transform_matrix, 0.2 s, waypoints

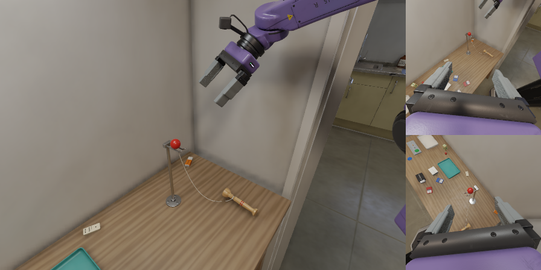R 506 -383 1172, 64 17 -75, 46 -87 20, 94. L 515 128 1244, 10 -84 -53, -99 -2 -16, 94. Camera 479 134 1344, 9 -85 -51, -100 -10 0
right matrix: 0.613 0.460 0.642 0.506 0.472 -0.865 0.169 -0.383 0.633 0.200 -0.748 1.172; gripper: 0.094
left matrix: -0.127 -0.987 0.102 0.515 -0.542 -0.017 -0.840 0.128 0.831 -0.162 -0.532 1.244; gripper: 0.094

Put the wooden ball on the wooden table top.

right matrix: 0.639 0.309 0.704 0.527 0.313 -0.941 0.128 -0.366 0.702 0.139 -0.698 1.127
left matrix: -0.127 -0.987 0.102 0.515 -0.541 -0.017 -0.841 0.128 0.831 -0.162 -0.532 1.244
